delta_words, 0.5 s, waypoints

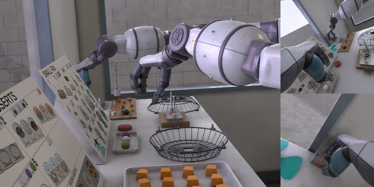R -303 318 1629, -15 99 1, -98 -15 9, 50, tips 21 23 153, 34 94 155, 9 94 154. L 14 240 1167, -24 94 25, 66 34 -67, 40, tips 22 -28 153, 30 -88 154, 6 -88 154. Base. Camera 386, -1 20 98, 100 5 0

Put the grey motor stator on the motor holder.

R right 4 up 20 near 2 ccw 1 close 15t502529493i499485497m499487496 L right 1 near 1 tipaway 0 close 1t500500500i500501500m500501500 B501500500
